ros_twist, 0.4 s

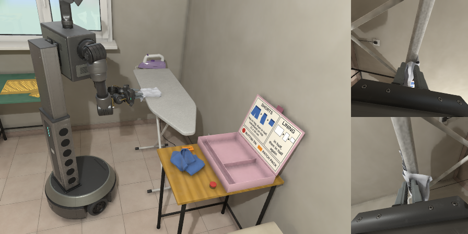R 531 -119 83, 98 -16 -8, -7 5 -100, 11. L 570 -24 63, 83 -56 -4, 3 -2 100, 22. Base. Camera -648 -1543 1049, 64 56 -53, 70 -71 9

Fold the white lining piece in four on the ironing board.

right_twist: {linear: {x: 0.001, y: 0.000, z: 0.001}, angular: {x: 0.00, y: 0.00, z: 0.00}}
right_gripper: {position: 0.000}
left_twist: {linear: {x: -0.004, y: 0.002, z: 0.015}, angular: {x: 0.00, y: 0.00, z: 0.00}}
left_gripper: {position: 0.006}
cmd_vel: {linear: {x: 0.000, y: 0.000}, angular: {z: 0.000}}
